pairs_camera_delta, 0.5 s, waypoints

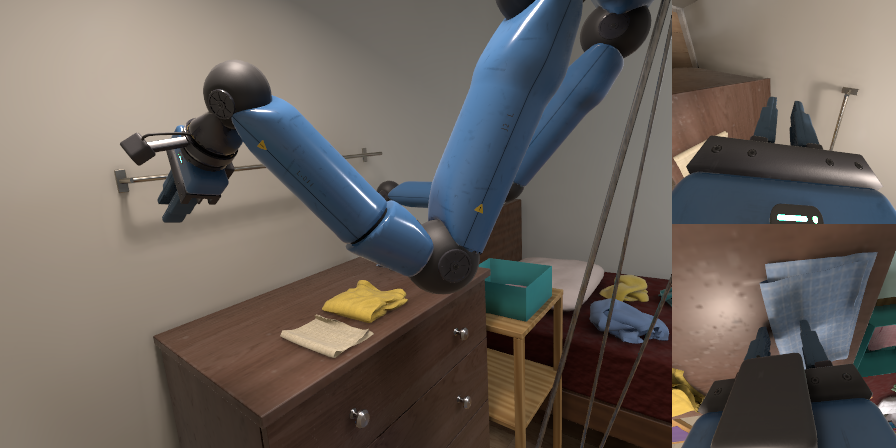R 193 123 1176, 16 96 23, 64 -27 72, 44. L -245 -26 564, -60 54 59, -39 -84 38, 22. Base. Camera 558, -10 -98 -18

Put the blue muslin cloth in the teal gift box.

R: position x=+2 y=+7 z=+3 rotation rx=+0.1 ry=+0.0 rz=+0.1 grip=-5 | L: position x=+0 y=+0 z=+0 | base forward=+0 left=+0 turn_left=+0.0
